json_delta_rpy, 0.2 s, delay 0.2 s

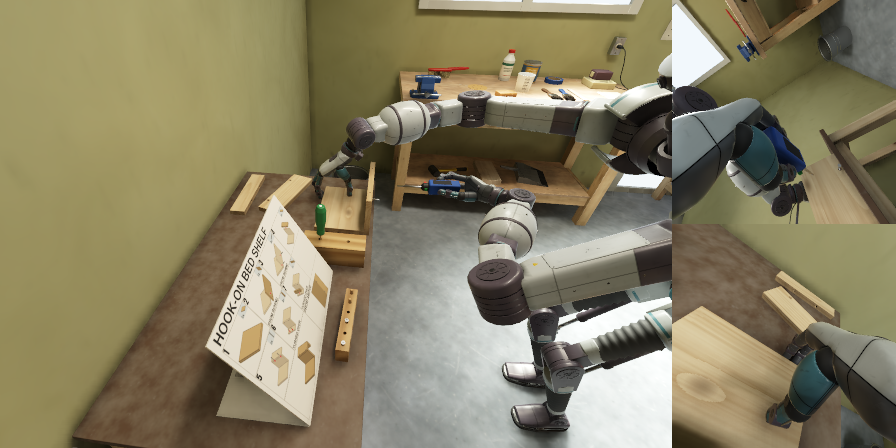R 951 -271 28, -14 1 -99, 99 1 -14, 90, tips 21 3 153, 30 113 155, 5 113 154. L 560 -272 89, 100 -1 -4, 0 100 -1, 35, tips 22 -30 153, 31 -85 154, 6 -86 154. Base. Camera 812 788 727, 10 -78 -62, -99 -13 1

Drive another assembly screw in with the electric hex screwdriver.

{"right": {"grip": 0.63}, "left": {"position": {"x": 14.1, "y": -2.6, "z": -22.4}, "rotation": {"roll": 0.0, "pitch": -0.5, "yaw": -0.1}, "grip": 0.17}}
